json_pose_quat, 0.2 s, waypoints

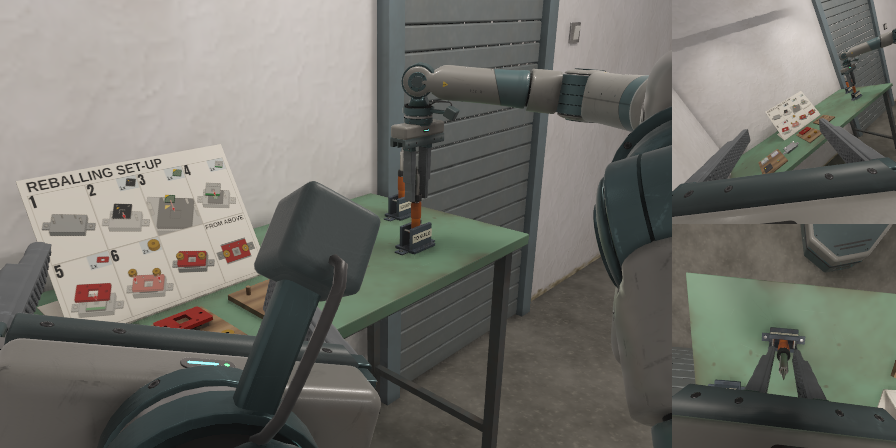R 616 -537 932, 0 0 -100, 31 95 0, 33. L 338 445 1171, 78 -62 -7, -61 -73 -30, 128. Base. Camera 86 655 1316, 50 -80 -33, -85 -53 -2
{"right": {"position": [0.616, -0.537, 0.932], "rotation": [0.001, 0.157, 0.988, 0.002], "gripper": 0.033}, "left": {"position": [0.338, 0.445, 1.171], "rotation": [0.123, 0.645, -0.346, 0.670], "gripper": 0.128}, "base": [0.000, 0.000, 0.000]}

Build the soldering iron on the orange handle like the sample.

{"right": {"rotation": [0.000, 0.079, 0.997, 0.002]}}
